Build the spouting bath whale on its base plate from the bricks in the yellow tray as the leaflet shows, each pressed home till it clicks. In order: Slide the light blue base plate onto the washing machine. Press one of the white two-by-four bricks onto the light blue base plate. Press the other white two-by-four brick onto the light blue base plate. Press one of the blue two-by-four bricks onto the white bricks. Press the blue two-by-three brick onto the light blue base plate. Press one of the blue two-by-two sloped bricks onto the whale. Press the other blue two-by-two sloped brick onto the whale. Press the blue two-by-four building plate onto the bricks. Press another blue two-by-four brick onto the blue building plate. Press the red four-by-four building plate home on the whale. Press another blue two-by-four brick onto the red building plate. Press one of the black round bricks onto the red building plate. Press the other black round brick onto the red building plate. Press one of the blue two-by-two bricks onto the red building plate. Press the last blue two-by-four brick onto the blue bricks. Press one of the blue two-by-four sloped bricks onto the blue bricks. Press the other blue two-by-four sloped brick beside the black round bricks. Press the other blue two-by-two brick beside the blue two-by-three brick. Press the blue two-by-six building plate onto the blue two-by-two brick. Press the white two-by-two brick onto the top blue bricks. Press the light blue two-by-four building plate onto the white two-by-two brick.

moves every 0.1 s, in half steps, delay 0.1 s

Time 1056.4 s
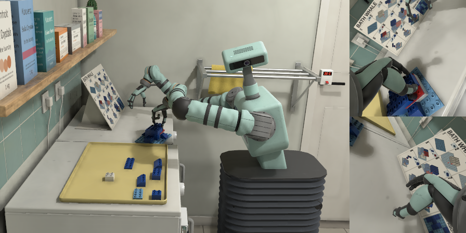C517 R453647776501600500414501448064t513501604i518578605m503578605e528646777 L483652713500600500595500468016t513480604i513442605m505462553e511606630

L505500496
L507500495
L502498496
L498498499t502486497
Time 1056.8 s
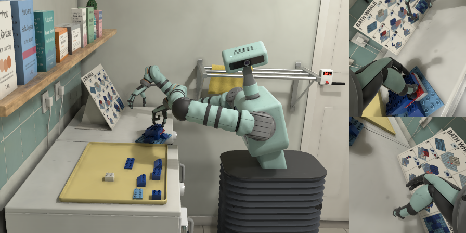C517 R453647776501600500414501448064t513501604i518578605m503578605e528646777 L484652713499600500595501468016t513480604i513442605m505462553e510607629

L496498500
L493498501
hold
hold
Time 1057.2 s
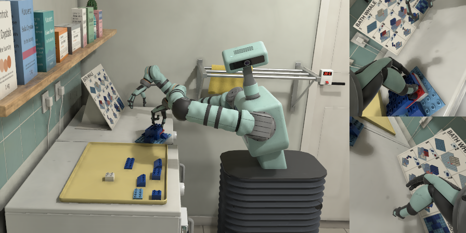C517 R453647776501600500414501448064t513501604i518578605m503578605e528647777 L483652713500600500595500468016t513481604i513442605m505462553e510607630

L504500497500500500500
hold
L501498498t501488498i501511498
Lt500496499i500504499
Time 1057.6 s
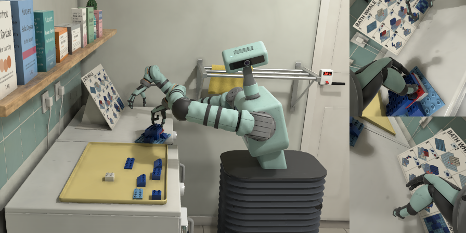C517 R453647776501600500414501448064t513501604i518578605m503578605e528646777 L482653713500600500595500468016t514481604i513442605m505462553e510607630

L503496499t500501500i500499500
Lt500501500i500499500
L502494496t500502500i500498500
L502478496t500502500i500498500
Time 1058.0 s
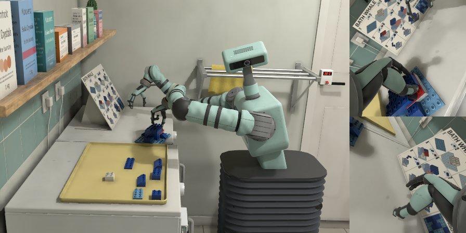C517 R453647776501600500414501448064t513501604i518578605m503578605e528647777 L482652713500600500595500468019t513483604i513441605m505462553e511607630

L501464498
L492472498i500498500m500500501
L479488496m500501505
L473496495m500500505
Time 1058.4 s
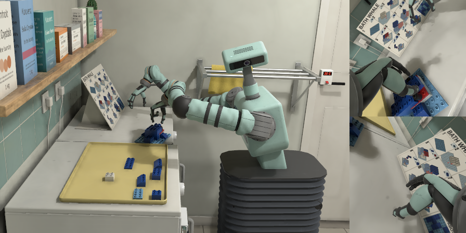C517 R453647776501600500414501448064t513501604i518578605m503578605e528646777 L481648713500600500595500468021t513484604i513439605m505462553e511605630

L475498496i500499500m500500505
L487504498m500500505
L499510497
L504514497
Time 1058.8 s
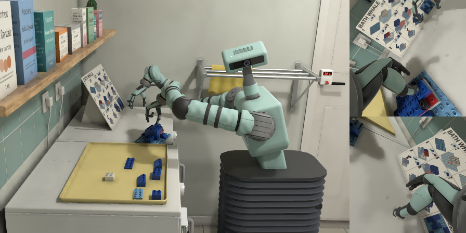C517 R453647776501600500414501448064t513501604i518578605m503578605e528647777 L476648713500600500595500468022t513485604i513437605m505463559e511606630

L503514499m500500501
L503516499t499501500
L501520498
hold
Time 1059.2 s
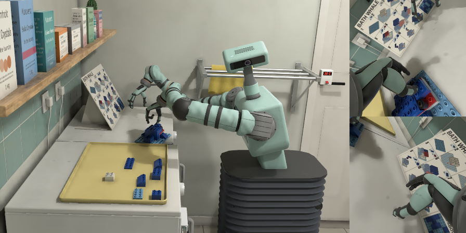C517 R453647776500600500414500448064t513501604i518578605m503578605e528646777 L476650713500600500595500468020t513483604i513437605m505463562e511608631

hold
L499508497t500503501
L502494496
L508482497501498503500t500503502
